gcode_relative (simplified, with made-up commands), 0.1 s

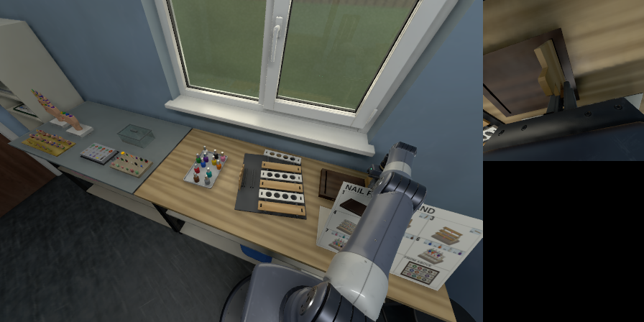R 669 -273 83, -11 1 -99, -3 -100 0, 5. Base. Camera 16 178 810, 63 22 -75, 32 -95 0

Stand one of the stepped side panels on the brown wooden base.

G91 G1 X0.1 Y0.3 Z-5.9 A0.0 B0.0 C0.0 S0.2
